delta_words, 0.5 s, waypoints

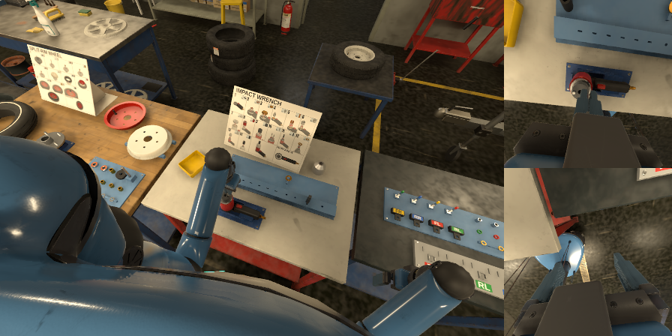R 446 748 53, 0 100 0, 94 0 -34, 94. L -83 719 376, 4 99 9, 92 0 -40, 5. Base. Camera 1724, 1 83 55, 100 -1 0

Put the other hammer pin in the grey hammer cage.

R right 1 tipaway 0 L left 2 down 6 away 1 tipaway 0 close 5 B500500500
